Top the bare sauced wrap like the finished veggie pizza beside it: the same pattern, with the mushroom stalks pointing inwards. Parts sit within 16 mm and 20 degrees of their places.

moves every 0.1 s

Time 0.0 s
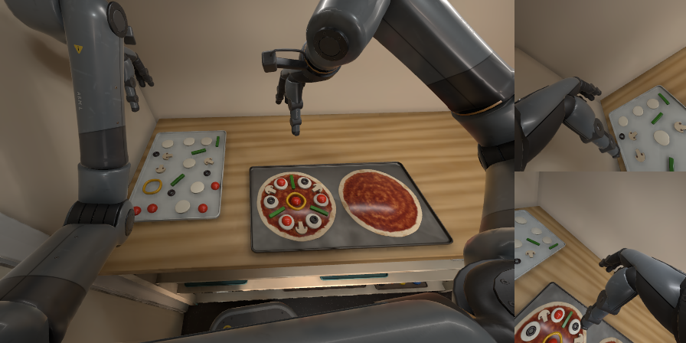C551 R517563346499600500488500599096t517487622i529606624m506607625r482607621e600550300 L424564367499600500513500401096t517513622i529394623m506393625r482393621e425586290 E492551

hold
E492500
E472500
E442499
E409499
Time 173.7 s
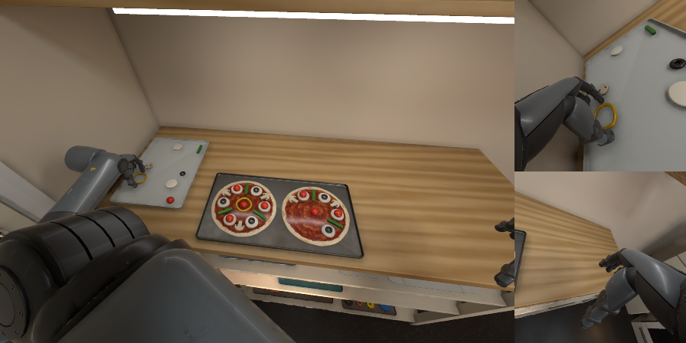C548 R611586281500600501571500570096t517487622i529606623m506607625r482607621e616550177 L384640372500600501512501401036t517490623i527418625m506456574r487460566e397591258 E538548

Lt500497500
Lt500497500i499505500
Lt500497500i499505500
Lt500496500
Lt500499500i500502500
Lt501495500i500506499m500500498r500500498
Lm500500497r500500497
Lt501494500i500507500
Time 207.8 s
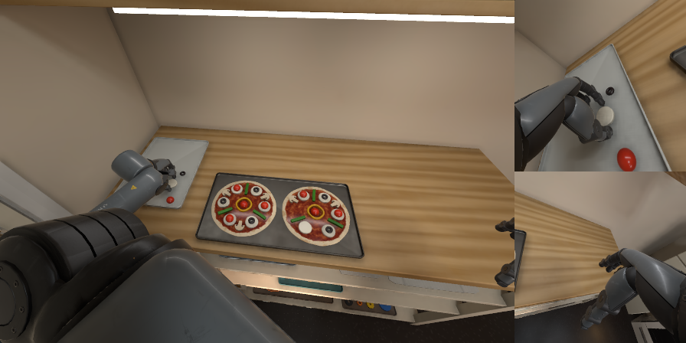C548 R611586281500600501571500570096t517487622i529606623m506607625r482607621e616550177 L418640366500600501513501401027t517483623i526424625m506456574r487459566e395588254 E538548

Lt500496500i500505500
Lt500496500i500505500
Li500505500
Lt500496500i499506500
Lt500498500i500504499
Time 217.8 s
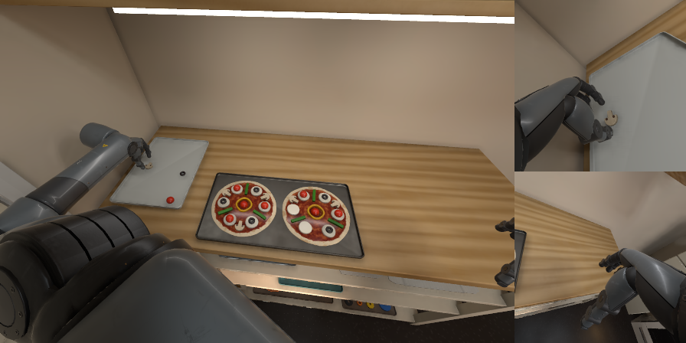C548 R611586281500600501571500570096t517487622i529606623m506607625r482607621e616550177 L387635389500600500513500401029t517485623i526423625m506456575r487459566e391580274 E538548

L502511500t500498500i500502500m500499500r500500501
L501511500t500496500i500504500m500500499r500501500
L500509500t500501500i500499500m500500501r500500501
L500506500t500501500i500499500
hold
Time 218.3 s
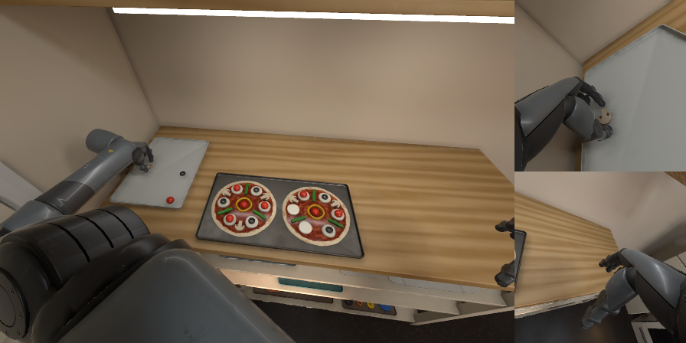C548 R611586281500600501571500570096t517487622i529606623m506607625r482607621e616550177 L388640389500600500513500401025t517483623i526427625m506456575r487460567e392582275 E538548

Li500497500
hold
Li500497500
Lt500497500i500501500
L499501500t500495500i500503500
L499500500
Lt500496500i500503500
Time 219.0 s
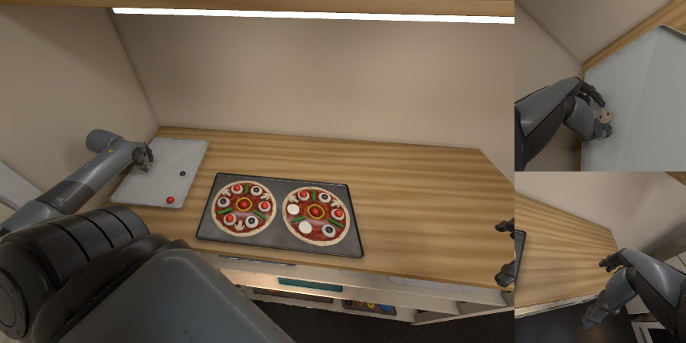C548 R611586281500600501571500570096t517487622i529606623m506607625r482607621e616550177 L388640389500600500513500401022t517480623i526427624m506456575r487459567e392582275 E538548

L500501500t500496500i500503500
L500502499i500503500
Lt500496500i500503500
Lt500496500i500503500
Lt500496500i500503500
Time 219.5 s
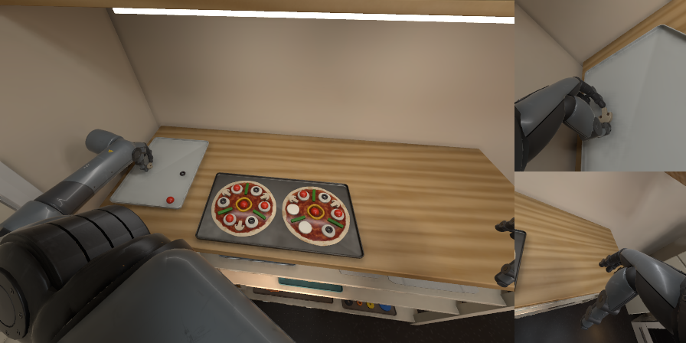C548 R611586281500600501571500570096t517487622i529606623m506607625r482607621e616550177 L388640389500600500513500401017t517477624i526430625m506456575r487459567e392582275 E538548

Lt500499500i500501500
Lt501495499i500504499m500500498r500500498
Lt501494499m500500497r500500497
Lt501493499i500505499
L499501501m500500497r500500497
L499498501m500500497r500500497
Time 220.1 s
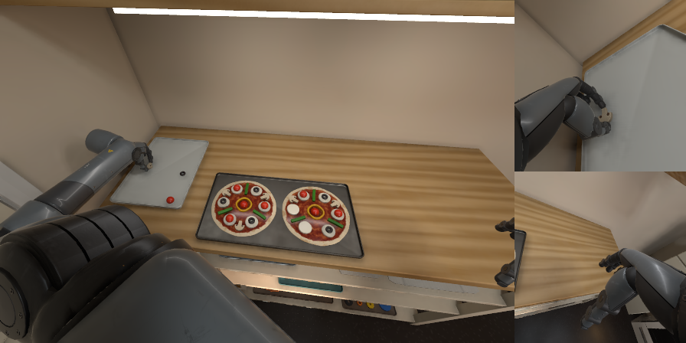C548 R611586281500600501571500570096t517487622i529606623m506607625r482607621e616550177 L387640389500600500513500401015t517475624i525432624m506456572r487459564e392582275 E538548

L500495501m500500497
L500491500i499505499m500500497r500500497
L501488500
L507486501t500495499m500500497r500499498
L515486504
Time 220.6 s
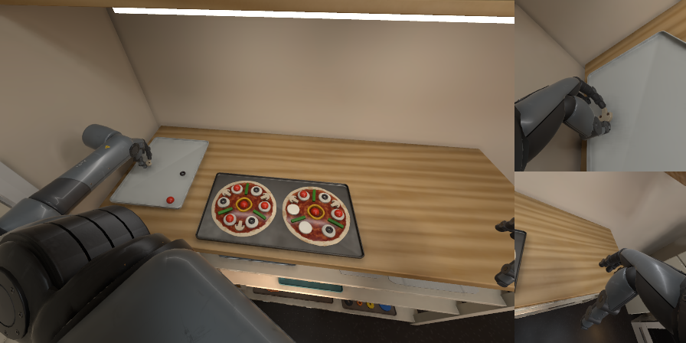C548 R611586281500600501571500570096t517487622i529606623m506607625r482607621e616550177 L389635389500600500513500401014t517475624i525432624m506456568r487459560e391580275 E538548

L526488507
L537490510
L548492511500501500500
L555495510e506504517
L560497509
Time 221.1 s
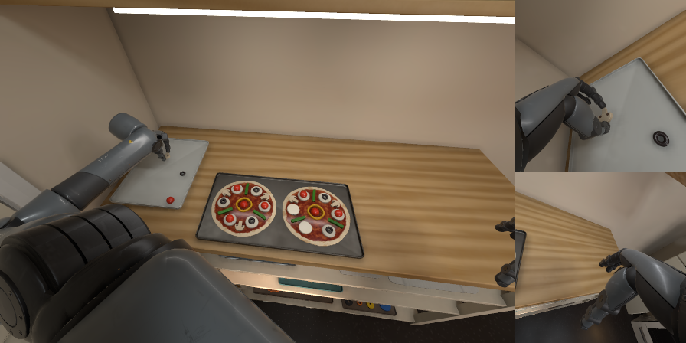C548 R611586281500600501571500570096t517487622i529606623m506607625r482607621e616550177 L410630394500600500512500401014t516474623i525432624m506456566r487458559e393582281 E538548

L563498507500501500500
L565500504
L565500501
L565499497500501499500
L565499494e516508523
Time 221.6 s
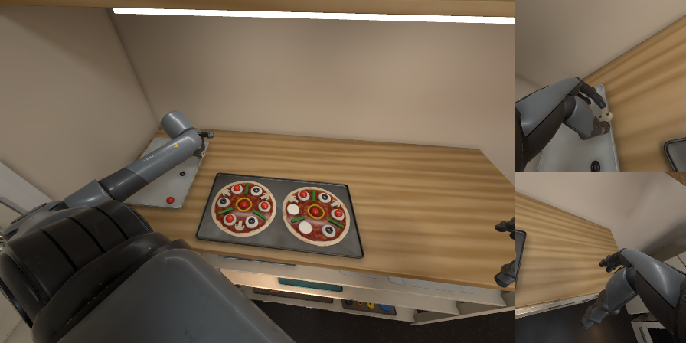C548 R611586281500600501571500570096t517487622i529606623m506607625r482607621e616550177 L446630395500600500511500401014t516474623i525432624m506456566r487458559e401588293 E538548

L564500490500501500500
L563499486
L562499481500501499500
L560499477500502499500t502495499
L558500472e524513515
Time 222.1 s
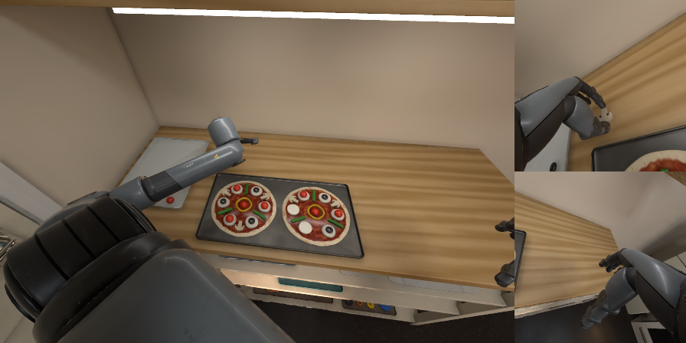C548 R611586281500600501571500570096t517487622i529606623m506607625r482607621e616550177 L480630386500600500510500400014t516474623i525432624m506456566r487458559e413594304 E538548

L557499468e526513514
L554499465e528514511
L552500461499501500500
L548500457
L545499455500501500500
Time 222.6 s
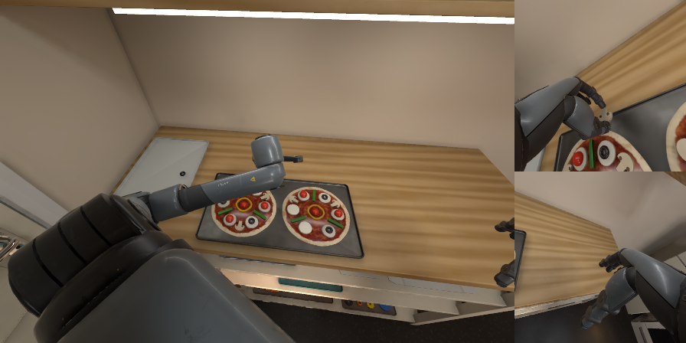C548 R611586281500600501571500570096t517487622i529606623m506607625r482607621e616550177 L509630366499600500509500400014t517474623i525432624m506456566r487458559e428602309 E538548

L543499452
L541500450499501499500e532514500
L538500448499502499500
L534500448
L527500455
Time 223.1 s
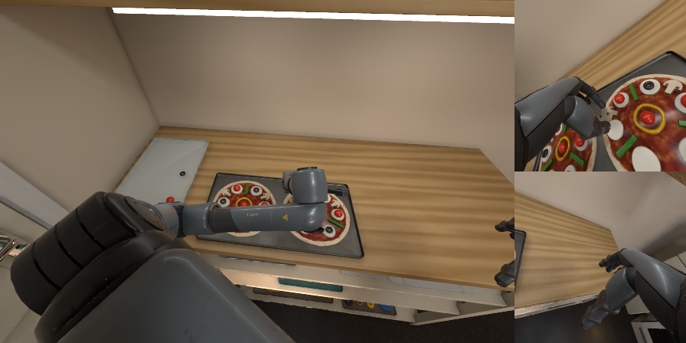C548 R611586281500600501571500570096t517487622i529606623m506607625r482607621e616550177 L530630339500600500507500400014t517474623i525432624m506456566r487458559e446610308 E538548

L521501464
L518503468e526519468
L516504469e526524451
L514505469e522518455
L511506475500501500500e513509473
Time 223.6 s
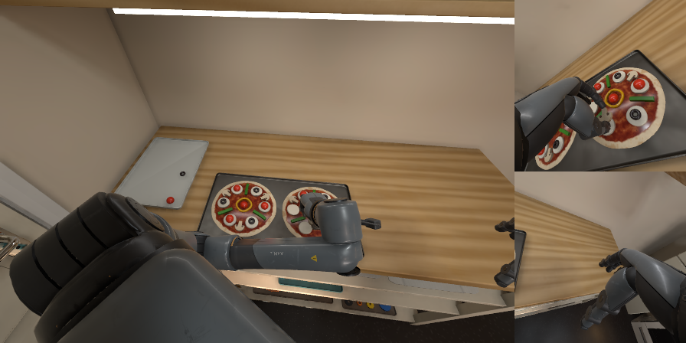C548 R611586281500600501571500570096t517487622i529606623m506607625r482607621e616550177 L541632320500600500506500400014t517474623i525432624m506456566r487458559e460619291 E538548

L508507483e506504487
L504507492
L501506497
hold
hold
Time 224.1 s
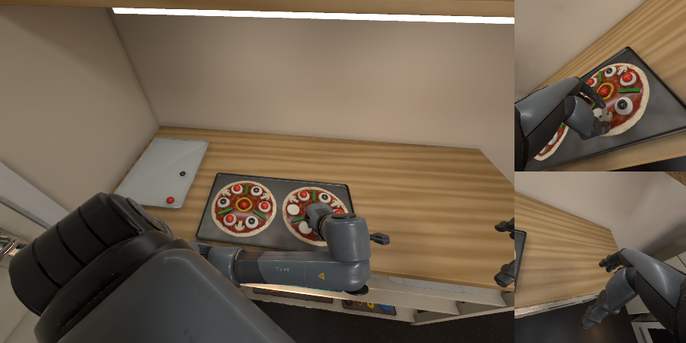C548 R611586281500600501571500570096t517487622i529606623m506607625r482607621e616550177 L543635315500600500506500400014t517474623i525432624m506456566r487458559e461621287 E538548

L500500500
hold
L500502501
L500508500
L500514499
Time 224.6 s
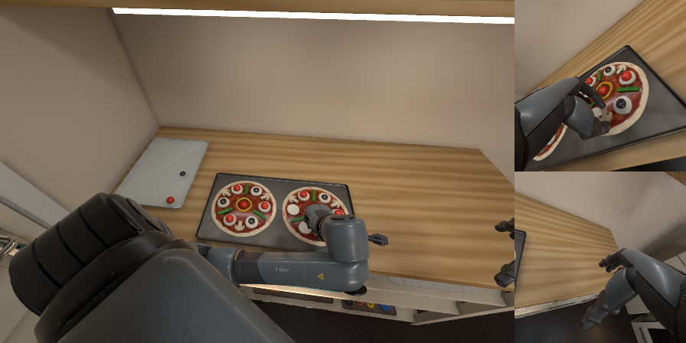C548 R611586281500600501571500570096t517487622i529606623m506607625r482607621e616550177 L543637315500600500506500400014t517474623i525432624m506456566r487458559e461621287 E538548

L500514499
L500510500
L500505500
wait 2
L500500500t501497499i500504499
L500499500t500499500i500501500
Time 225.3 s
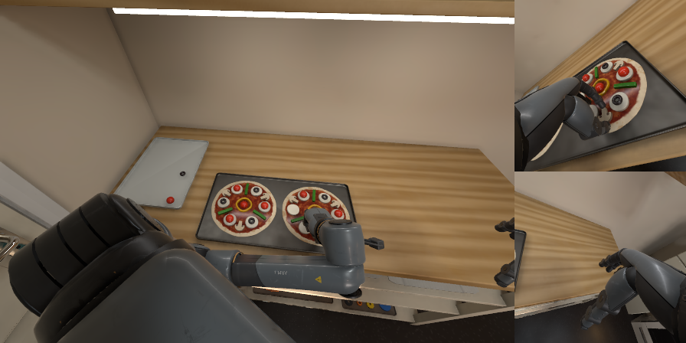C548 R611586281500600501571500570096t517487622i529606623m506607625r482607621e616550177 L543641315500600500506500400014t517475623i525432624m506456566r487458559e459621286 E538548

Lt500501500i500499500
L500498500t500501500i500498500
L500496500t500502500i500498500
L500493500t500502500i500498500
L500490500t500504500i500496500
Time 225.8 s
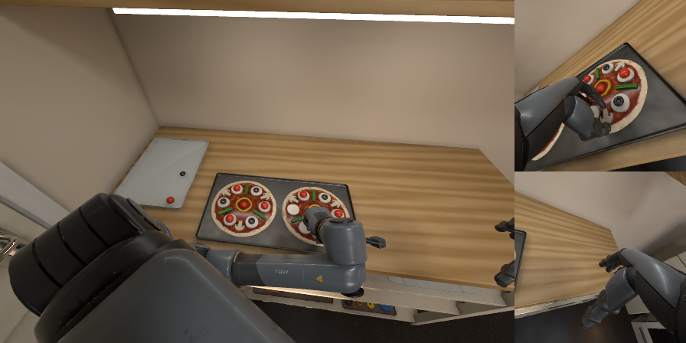C548 R611586281500600501571500570096t517487622i529606623m506607625r482607621e616550177 L543638315500600500506500400018t517477623i526429625m506456566r487458559e460621286 E538548

L500487500t500505500i500497500m500500503r500501503
L500483500m500500506r500501505
L500480500m500500506r500501505e512502487
L499481500m500500505r500500504e514504476
L499485500500500501500i500499500m500500503r500500503e513503477
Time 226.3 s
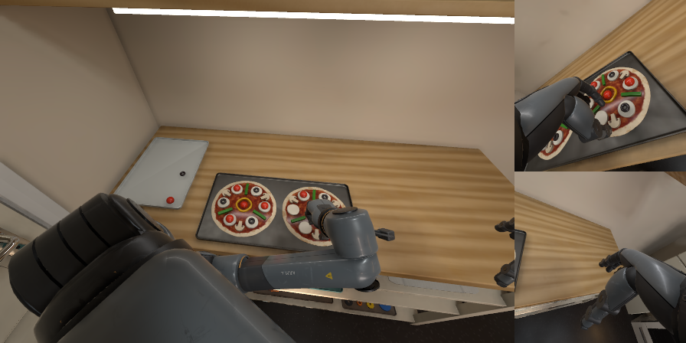C548 R611586281500600501571500570096t517487622i529606623m506607625r482607621e616550177 L543629315500600500506500400024t517481623i526426625m506456573r487459565e465622281 E538548

L499491500m500500502e508501487
hold
hold
hold
hold
Lt500503501i500496502
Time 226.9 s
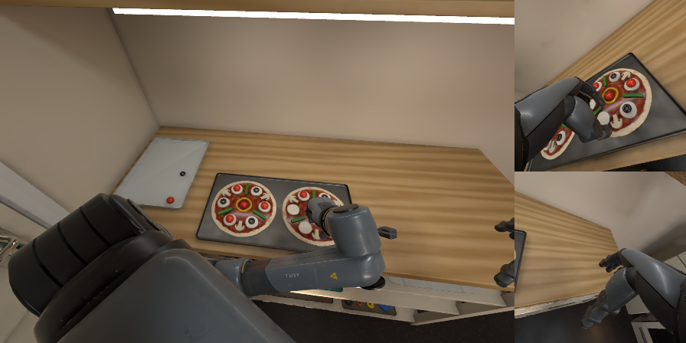C548 R611586281500600501571500570096t517487622i529606623m506607625r482607621e616550177 L543628315500600500505500400024t517482623i526425625m506456574r487459566e467622278 E538548

Lt500513501i501485502
Lt500521501i502477501
Lt501524499i502478498
Lt501520497i502484497
L500500500
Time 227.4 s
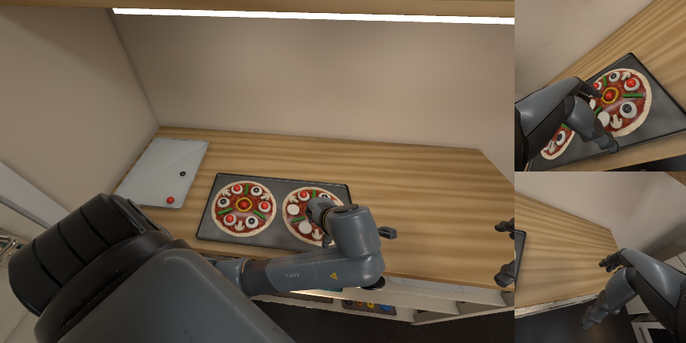C548 R611586281500600501571500570096t517487622i529606623m506607625r482607621e616550177 L543628315500600500505500400065t517509623i529399625m506456574r487459566e467622278 E538548

hold
hold
L499500506t500498501i500503501
L497500512t499492502i499508501
L495501519t500489502i499511501
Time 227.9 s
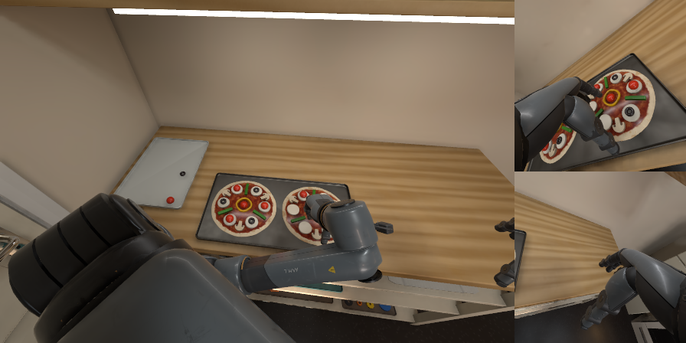C548 R611586281500600501571500570096t517487622i529606623m506607625r482607621e616550177 L542628319500600500505500400063t517509623i528402626m506456574r487459566e466622279 E538548

L493501526t500487501i499511499
L489502534500501500500i499509494
L486503541i500510489
L481503549i500511485
L477503554501501500500t499499496i499511489e483496520
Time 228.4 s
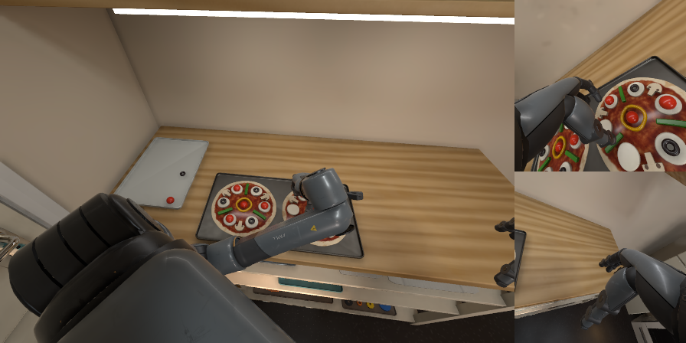C548 R611586281500600501571500570096t517487622i529606623m506607625r482607621e616550177 L534629341499600499504499400042t517497624i527421612m506456574r487459566e462621285 E538548

L472503556t500494491i499511494e480495521
L468503556501501499500t500489484i500503498e479494518
L463504554t500490486i499504500
L458505550500501500500t500491491
L453505546t500496499i500501500
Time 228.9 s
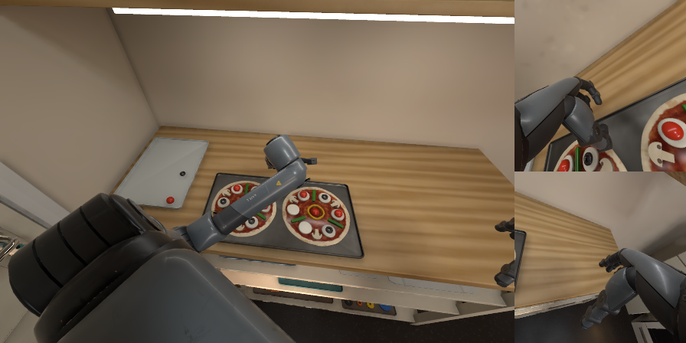C548 R611586281500600501571500570096t517487622i529606623m506607625r482607621e616550177 L514631370500600499502499400024t517483608i526429609m506456574r487459566e451618294 E538548

L450505541501501500500t500499499i500504499m500500499r500500499
L445505534t500499500i500501500m500500501r500500501e468493500
L441505528501501500500t500496499e465492496
L438505521m500500501r500500501
L437505515500501500500t500499499i500501499m500500499r500500499
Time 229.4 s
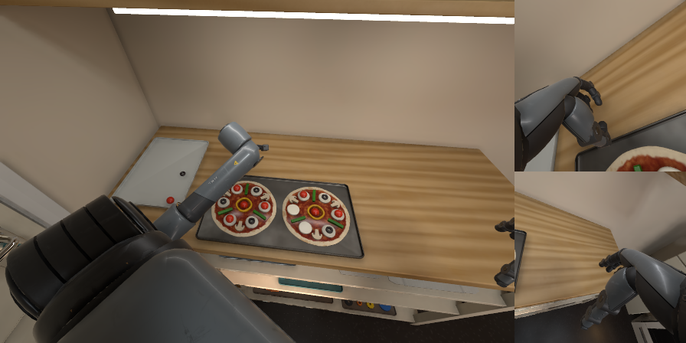C548 R611586281500600501571500570096t517487622i529606623m506607625r482607621e616550177 L483634386500600500500500400019t517479608i526430609m506456575r487459567e434614293 E538548

L436504508t500499499i500502499m500500497r500500497
L435504502t500501500i500501500m500499500r500501500
L435505497501501500500t500498500i500501500m500500499r500500499
L436506493i500498501m500500502r500500502
L439505489r500500501
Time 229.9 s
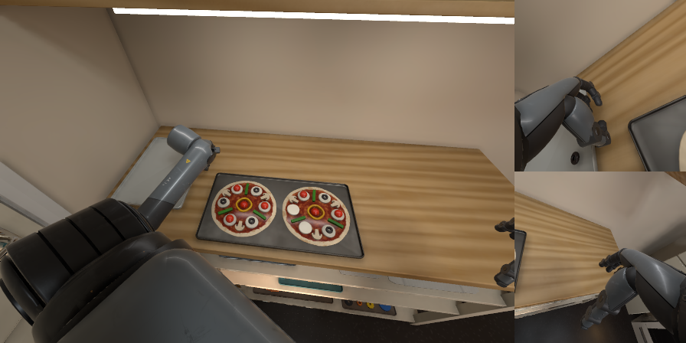C548 R611586281500600501571500570096t517487622i529606623m506607625r482607621e616550177 L448636386501600500499500400017t517477607i526431609m506456574r487460566e418610280 E538548

L445504488500501501500
L454504488
L462504489
L471504490
L479504493500500500500
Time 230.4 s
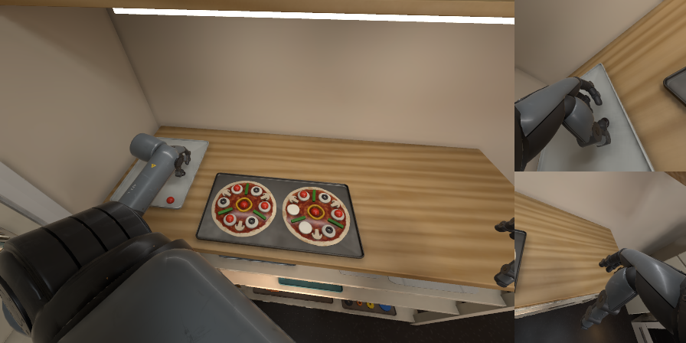C548 R611586281500600501571500570096t517487622i529606623m506607625r482607621e616550177 L427638380500600500497500400017t518477607i526430609m506456575r487460567e410605268 E538548

L488505496
L495505498
L499503499
hold
hold
L501504498
